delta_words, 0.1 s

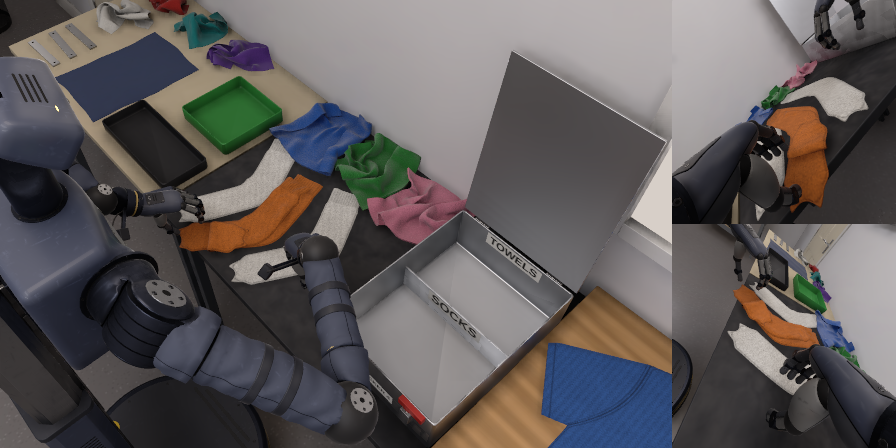R -95 1158 765, 0 100 0, -37 0 93, 53, tips 15 13 124, 21 81 125, 4 81 125, -12 81 122, -27 82 109. L -375 1209 937, 31 94 12, -88 33 -35, 50, tips 15 -14 124, 21 -79 125, 4 -79 125, -12 -80 122, -27 -82 109. Base. Camera 2062, -1 79 61, 100 1 0

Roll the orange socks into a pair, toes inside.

R close 1t500500500i500500500m500499500r500500499l500499500 L left 21 down 7 near 9 tipaway 2 cw 3 tipright 6t500500500r500500500l500500500 B500500500
